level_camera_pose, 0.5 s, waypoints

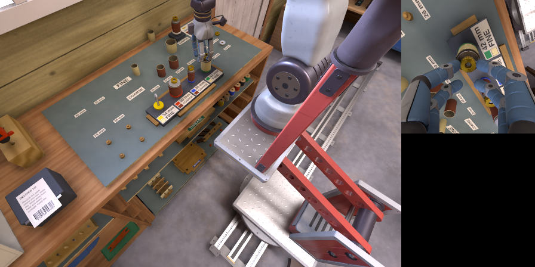R 10 508 657, 0 100 0, 35 -1 -94, 22, tips 18 -18 147, 18 20 147, -18 17 146, -18 -17 146. Base. Camera 1444, 1 87 49, 100 -1 0
R502627414500600500535499406022t500500500i500500500m500500500r500500500 B500500500

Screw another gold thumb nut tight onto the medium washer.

R504627419500600500432500427002t501515493i500479492m500482493r500519493
